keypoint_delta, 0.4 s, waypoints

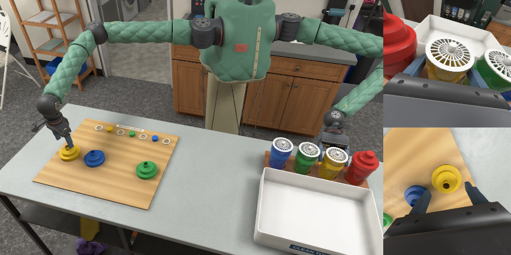R -573 889 873, 0 100 0, -82 0 57, 82. L 604 870 748, -23 34 -91, -97 0 25, 92. Base. Camera 987, 1 67 74, 100 -1 0

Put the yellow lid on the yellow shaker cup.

R503499499500501500500501500 L502500501499500500499501500 B500500500
